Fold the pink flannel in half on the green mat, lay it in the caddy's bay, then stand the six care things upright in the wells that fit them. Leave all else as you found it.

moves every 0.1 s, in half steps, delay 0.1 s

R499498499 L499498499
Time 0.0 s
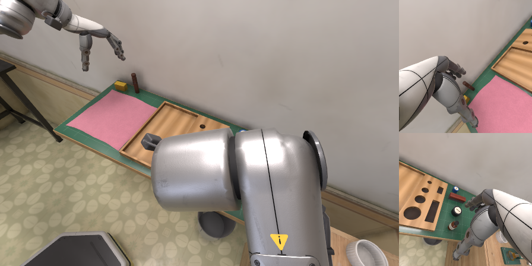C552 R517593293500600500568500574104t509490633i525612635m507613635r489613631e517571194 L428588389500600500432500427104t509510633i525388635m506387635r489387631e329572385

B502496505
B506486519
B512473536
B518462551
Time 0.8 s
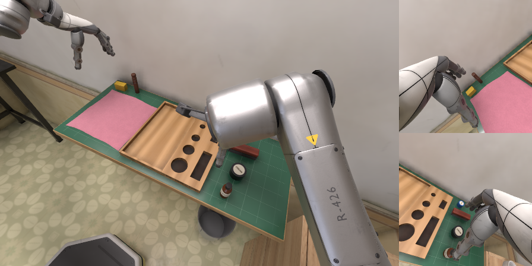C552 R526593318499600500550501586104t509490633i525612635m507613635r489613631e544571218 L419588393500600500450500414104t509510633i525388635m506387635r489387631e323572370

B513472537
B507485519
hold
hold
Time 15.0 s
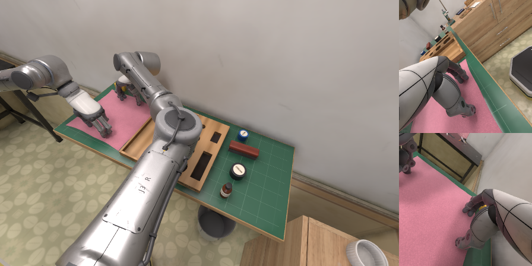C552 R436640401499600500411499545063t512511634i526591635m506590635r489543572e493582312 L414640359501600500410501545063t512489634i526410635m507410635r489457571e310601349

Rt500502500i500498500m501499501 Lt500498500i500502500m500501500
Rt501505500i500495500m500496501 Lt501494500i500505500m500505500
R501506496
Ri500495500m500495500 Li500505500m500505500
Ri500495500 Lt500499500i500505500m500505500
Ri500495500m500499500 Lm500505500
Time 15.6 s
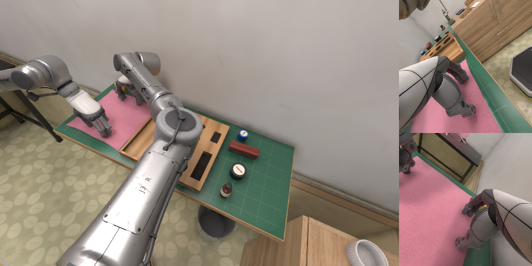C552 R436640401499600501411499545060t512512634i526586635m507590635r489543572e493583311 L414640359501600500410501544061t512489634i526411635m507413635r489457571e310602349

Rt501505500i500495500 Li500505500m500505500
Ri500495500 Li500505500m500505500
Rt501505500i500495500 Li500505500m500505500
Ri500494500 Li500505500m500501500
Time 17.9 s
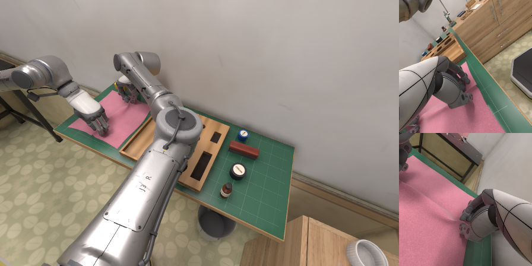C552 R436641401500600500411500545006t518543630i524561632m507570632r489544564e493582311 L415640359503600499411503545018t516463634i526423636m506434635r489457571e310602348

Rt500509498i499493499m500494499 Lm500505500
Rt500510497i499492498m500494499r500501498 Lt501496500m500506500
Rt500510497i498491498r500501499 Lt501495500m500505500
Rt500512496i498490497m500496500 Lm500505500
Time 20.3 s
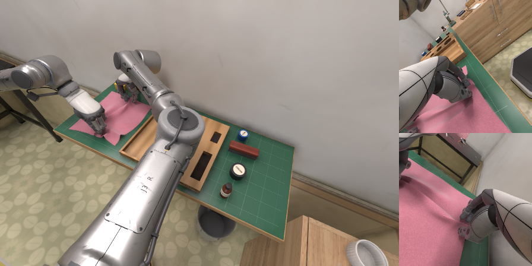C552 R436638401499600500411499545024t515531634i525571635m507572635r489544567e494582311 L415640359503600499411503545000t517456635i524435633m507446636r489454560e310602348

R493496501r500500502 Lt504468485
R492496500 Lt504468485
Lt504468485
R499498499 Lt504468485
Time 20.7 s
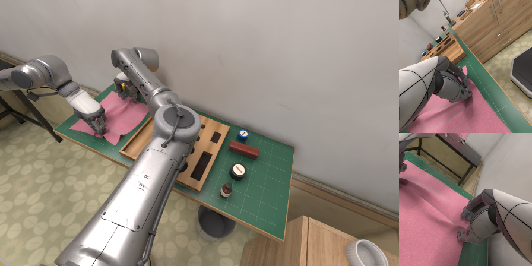C552 R434637402499600500411499545030t515527634i525574635m507574635r489543571e492581312 L415640359503600499411503545000t517456635i525435633m507446636r489453560e310602348

Lt504468485
Lt504468485
Lt504468485
Lt504468485
Lt504468485
Lt504468485
Lt504468485
R503500497 Lt504468485
Lt504468485
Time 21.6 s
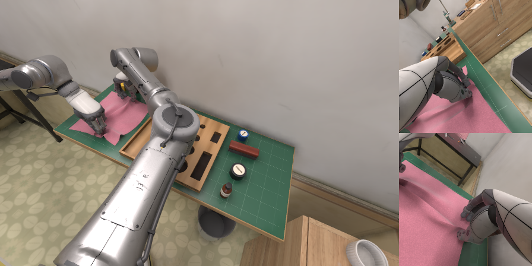C552 R434637402499600501411499545030t515527635i525574635m507574635r489543572e491581312 L415640359503600499411503545000t517456635i525435633m507446636r489453560e310602348

Lt504468485
Lt504468485
Lt504468485
R501504496 Lt504468485
R501512496 Lt504468485
R503516497 Lt504468485
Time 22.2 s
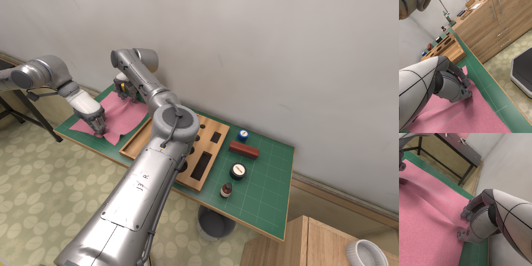C552 R434638402499600500411499545030t515527635i525574635m507574635r489543572e491581312 L415640359503600499411503545000t517456635i525435633m507445636r489453560e310602348

R503514497 Lt504468485
R500508497 Lt504468485
Lt504468485
Lt504468485
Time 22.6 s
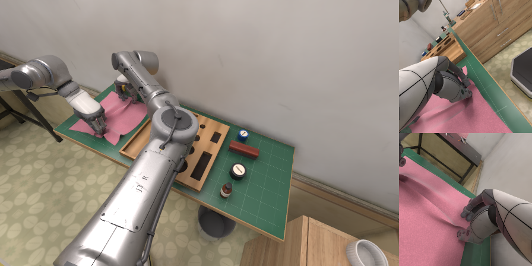C552 R434640402499600501411499545030t515527634i525574635m507574635r489543572e491583312 L415640359503600499411503545000t517456635i525435633m507446636r489453560e310602348

Lt504468485
Rt500502499 Lt504468485
Rt501505500i500497500m500496500 Lt504468485
Ri500496500 Lt504468485
Rt500499500i500496500m500495500 Lt504468485
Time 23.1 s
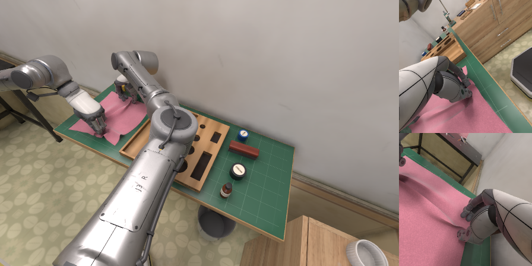C552 R434640402499600500411499545029t515528634i525573635m507572635r489543572e490583312 L415640359503600499411503545000t517456635i525435633m507445636r489453560e310602348

R499508499t500499500i500496500m500495500 Lt504468485
R496508499i500496500m500495500 Lt504468485
R494506500i500496500m500495500 Lt504468485
Ri500496500m500495500 Lt504468485
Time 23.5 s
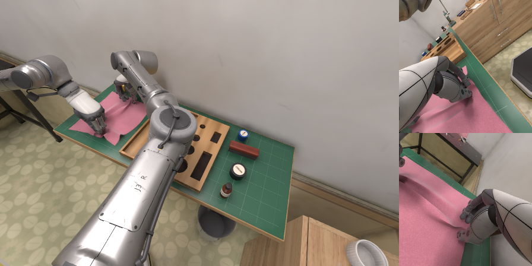C552 R433640402500600500411499545025t514526634i525568635m507566635r489543572e490583312 L415640359503600499411503545000t517456635i525435633m507445636r489453560e310602348

R497506500i500496500m500495500 Lt504468485
Ri500495500m500495500 Lt504468485
R499508499i500495500m500495500 Lt504468485
Ri500495500m500494500 Lt504468485
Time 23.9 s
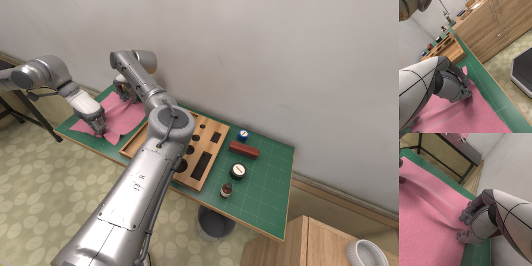C552 R433640403499600500411499545022t514523635i525562635m507562636r489543572e489582313 L415640359503600499411503545000t517456635i525435633m507445636r489453560e310602348

Ri500495500m500494499 Lt504468485
Ri500495500m500499499 Lt504468485
R503508497i500495500 Lt504468485
Ri500494499 Lt504468485
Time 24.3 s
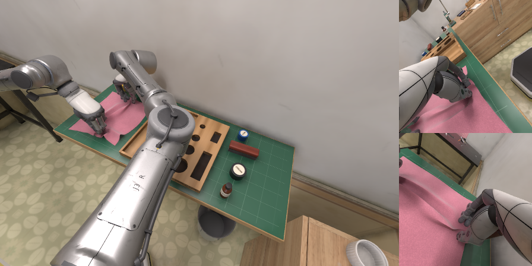C552 R433640403499600501411499545018t514523635i526557636m507558635r489543572e489583313 L415640359503600499411503545000t517456635i525435633m507445636r489453560e310602348

Rt501508499i500498499m500499500 Lt504468485
Rt502516497i498496498m499495498r500500498 Lt504468485
Rt503523495i497493497m499491497r500500497 Lt504468485
Rt503527493i497491496m499491496r500500497 Lt504468485
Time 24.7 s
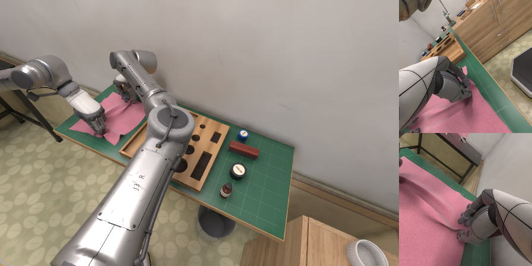C552 R433640403500600500411500545013t514526634i525554635m506556634r489543571e489582313 L415640359503600499411503545000t517456635i525435633m507445636r489453560e310602348

Rt502522494i498492497r500500497 Lt504468485
Rt501518495m500495498r500500497 Lt504468485
Rt501518495i499494498r500500497 Lt504468485
Rt502525491i498490496m499491496r500501497 Lt505461479i499508497m497521487
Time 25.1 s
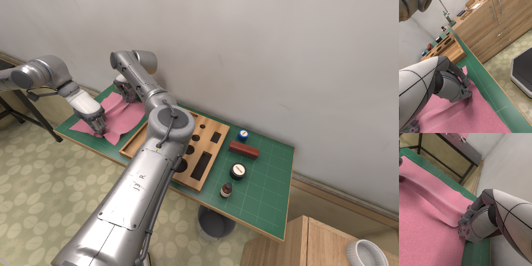C552 R433640403499600501411499545000t516534633i524550634m506552633r489543566e489583313 L415640359503600499411503545000t517456635i525435633m507445636r489453560e310602348

R499504496t505539482i495483491m498484491r500501497 L501502499t506456475i499511496m497524485
R499502496t506542479i493482490m498482489r500501497 Lt506456474
Rt506543479m499482489r500501497 L503500497t506456474i498511496
R500500497t506543478m498481489 L503498497t506456474
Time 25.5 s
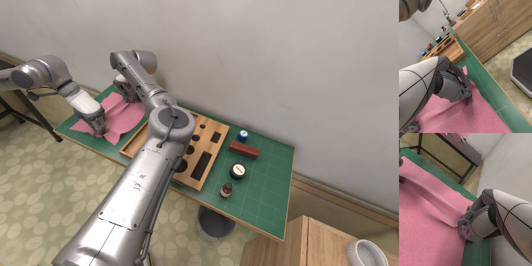C552 R433640403499600501411499545000t516535634i525548634m506552633r489544563e489583313 L415640359503600499411503545000t518455635i525436633m507445636r489453560e310602348

Rt506543478r500501498 Lt506456474
R501498496t506544478m497480488r500502499 L500496497t506456474
R501496496t506544478 L500494497t506456474m497525484
R501488496t506544478m497480488 L500486497t506456474
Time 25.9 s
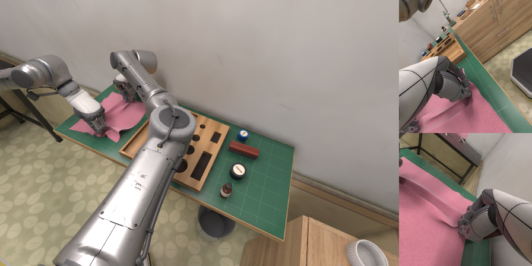C552 R433640403499600501411499545000t516535634i525549634m507552634r489546560e489583313 L415639359503600499411503545000t518454635i524436633m507445637r489453560e310602349

R504468493t506544477m497479487 L501466496t506457474
R510444490t506545477 L500442497501500501500t506457474
R510418490t506545477e513452504 L494420500t506457474
R501406496t506545477 L483410506t506458474
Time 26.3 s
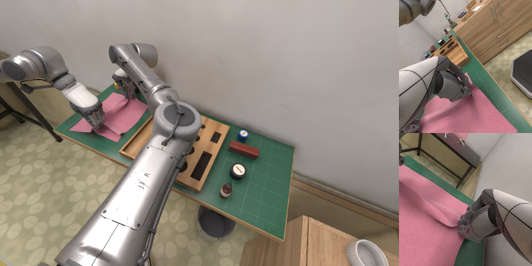C552 R434632402499600501411499545000t516535634i525549634m507551635r489547560e492580312 L415631359502600499411502545000t518453634i524436633m506445637r489453560e310598350

R477406509t506545477 L465412516500500503500t506459475
R452418520t506545477 L445424524t506459475
R435434528t506545477 L432438531t506459475
R431452530t506545477 L431454533t506459475
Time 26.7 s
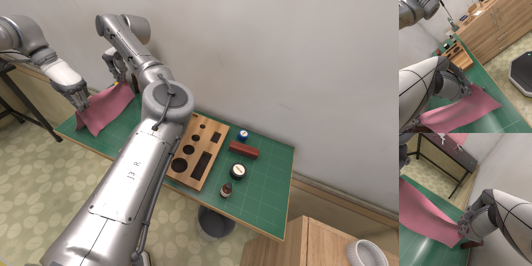C552 R427613406499600500411498545000t516535634i525549634m507551635r489547560e487568315 L406613363501600500410501544000t518452634i524436633m506445637r489453560e305586351

R445468524t506545477 L445468527t506459475
R469484511t506545477 L470484513t506459475
R507508493t506545477 L507510496t506459475
R538528479503500500500t506545477 L537532480t506459475
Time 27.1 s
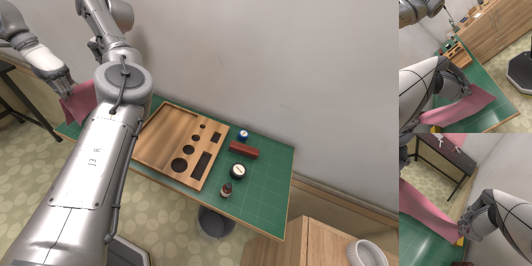C552 R417608411499600500411499545000t516535634i525549634m507552635r489547560e468562318 L396608368501600499410501544000t518452634i524436633m506445637r489453560e298580347

R564542467t506545477e592534487 L562542469t506459475
R573548460t506545477 L572546462t506459475
R573552457t506545477 L572550459t506459475
R569554459t506545477 L568554460t506459475
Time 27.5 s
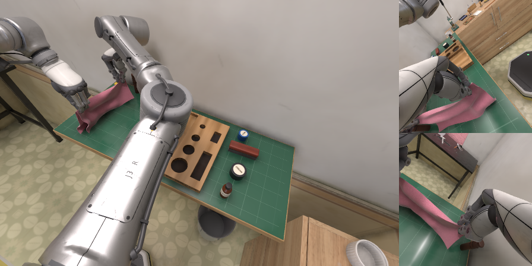C552 R430617404499600501411498545000t516535634i525549634m507552635r489547560e487568315 L409618362500600499411501545000t518452634i524436633m506445637r489453560e305587351

R566558462t506545477 L568560463t506459475
R566562465t506545477 L566562465t506459475
R566562465t506545477e551536472 L564560465t506459475
R559554469t506545477 L557554469t506459475
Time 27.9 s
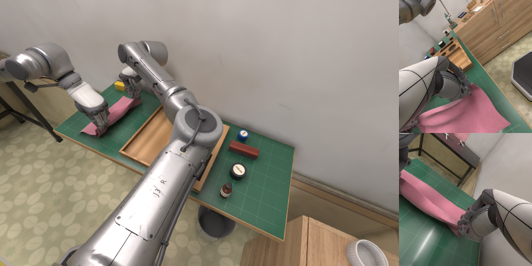C552 R444631397499600501411498545000t516535634i525549634m507552635r489547560e503578308 L423631355500600499411501545000t518452634i524436633m506445637r489453560e317597354

R541542476t506545477 L541544476t506459475
R524530484t506545477 L524532484t506459475
R511514491t506545477 L508516491t506459475
Rt506545477 L501504496501500499500t506459475
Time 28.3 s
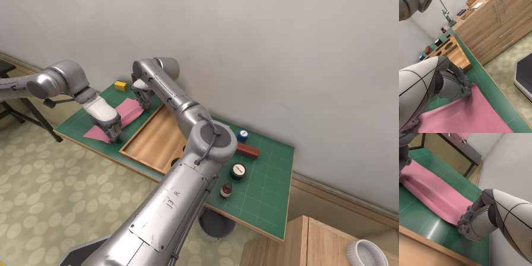C552 R452639393499600501411498545000t516535634i525549634m507552635r489547560e511583303 L431639351500600499410501545000t518451634i524436633m506445637r489453560e324605354

Rt506545477 Lt506459475
Rt506545477 Lt506459475
Rt506544479i494483491m497480487 Lt506459475
R504496496t504532487i497492495m499489492r500498503 Lt506459475
R506494494t501514497i500506500m500503498r500497507 Lt506459475
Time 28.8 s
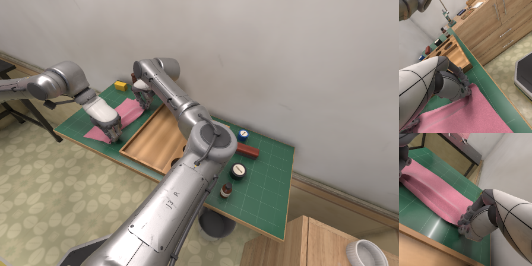C552 R452639393499600501411498545000t516535634i525549634m507552635r489547560e511583303 L431639351501600499411501545000t518451634i524436633m506445637r489453560e324606353

R507492493t500503500i501513501m501511500r500498507 Lt506459475
R506482494t500498501i501513501m502513502r500499506 Lt506459475
R504464496i500511501m501511502r500499505 Lt506459475
R494452500501500501500i500504500m500504500 Lt506460475
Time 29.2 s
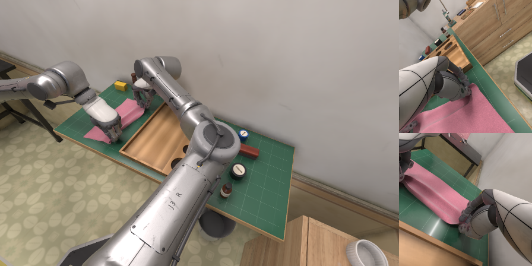C552 R454636392499600501411498545008t517539634i526563635m507563635r489544569e512582302 L431639351501600499411501545000t518451634i524436633m506445637r489453560e324606353

R470456510504500507500i499500500m500499500 Lt506460475
R446470520504500513500i500498500 Lt506459475
R431486527507500516500e452506528 L501500499t506459475
R427500531509500517500i500499500 Lt506459475
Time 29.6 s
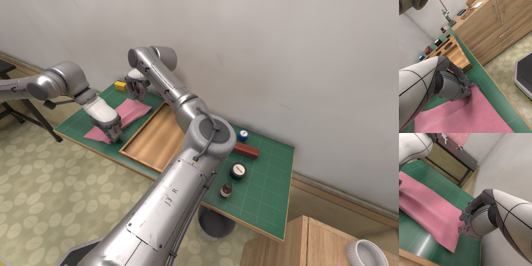C552 R445629396492600503411492545011t516537635i526564635m507564636r489543571e509580304 L430639351501600499410501545000t518451634i524436633m506445637r489453560e324606353

R432512528509500514500 Lt506460475
R443522523506500511500 Lt506460475
R455526517506500508500 Lt506460475
R466522511506500506500 Lt506459475
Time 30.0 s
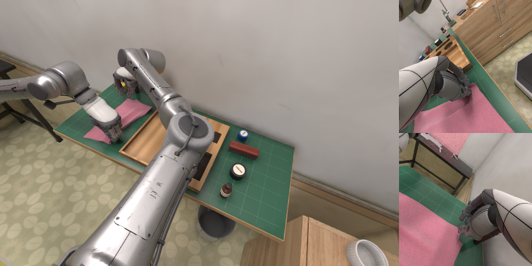C552 R431632403483598508412481544010t516537635i526564635m507564636r489543571e499584309 L431639351501600499411501545000t518451634i524436633m506445637r489453560e324606353

R483510506 Lt506460475
Lt506460475
Lt506460475
Lt506459475
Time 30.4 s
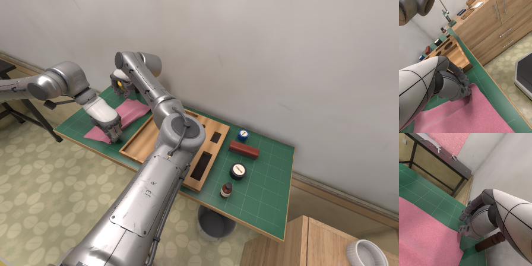C552 R428634404481598509412479544010t516537635i526564635m507564636r489543571e494586310 L431639351501600499410501545000t518451634i524436633m506445637r489453560e324606353

R500502494 Lt506460475
R500512494 Lt506460475
R501518493 Lt506460475
R501516493 Lt506460475
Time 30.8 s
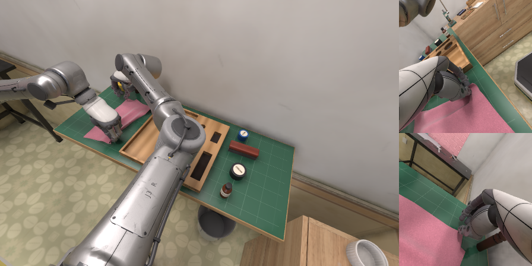C552 R428636404481598510412479544010t516537635i526564635m507564636r489543571e494587310 L431639351501600499410501545000t518451634i524436633m506445637r489453560e324606353

R500512494 Lt506460475
R500510497 Lt506460475
R503508497 Lt506460475
R510504496 Lt506460475
